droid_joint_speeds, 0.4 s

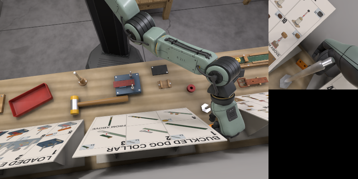R joints -54 54 59 -16 -72 18, 592 644 94, 11 3 -99, 82 57 10, 24, tips 19 26 148, 20 86 150, 8 53 90, -13 48 80. Torso joints 561. Base. Camera 714 344 708, -33 -7 -94, -17 98 -1

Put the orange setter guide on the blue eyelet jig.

[0.00, -0.01, -0.02, 0.00, 0.03, 0.01, 0.79, 0.000, 0.000, 0.000, 0.000, 0.000, 0.000, 0.000, 0.000, 0.000, 0.000, 0.000, 0.000, 0.000, 0.000, 0.000, 0.000]
